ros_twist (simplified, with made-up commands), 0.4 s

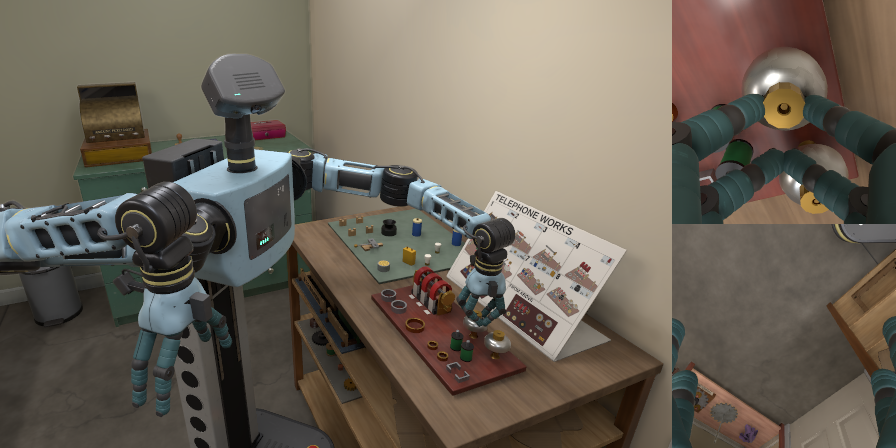R 250 -460 311, -1 1 -100, 0 100 1, 112, tips 19 -66 131, 19 66 131, -19 66 131, -19 -66 131. L 596 127 87, -2 2 -100, 90 44 -1, 18, tips 18 17 130, 19 -17 130, -19 -6 127, -19 6 127. Base. Camera 624 -822 735, -35 84 -41, 92 38 -1

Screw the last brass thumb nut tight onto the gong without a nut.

right_twist: {linear: {x: 0.000, y: 0.000, z: 0.000}, angular: {x: 0.00, y: 0.00, z: 0.00}}
right_gripper: {position: 0.112}
right_thumb: {thumb_x: 0.000, thumb_y: 0.000, thumb_z: 0.000}
right_index: {index_x: 0.000, index_y: 0.000, index_z: 0.000}
right_middle: {middle_x: 0.000, middle_y: 0.000, middle_z: 0.000}
right_ring: {ring_x: 0.000, ring_y: 0.000, ring_z: 0.000}
left_twist: {linear: {x: -0.035, y: 0.004, z: 0.003}, angular: {x: 0.00, y: 0.00, z: -2.07}}
left_gripper: {position: 0.003}
left_thumb: {thumb_x: 0.000, thumb_y: 0.000, thumb_z: 0.000}
left_index: {index_x: 0.000, index_y: 0.000, index_z: 0.000}
left_middle: {middle_x: 0.000, middle_y: 0.000, middle_z: 0.000}
left_ring: {ring_x: 0.000, ring_y: 0.000, ring_z: 0.000}
cmd_vel: {linear: {x: 0.000, y: 0.000}, angular: {z: 0.000}}
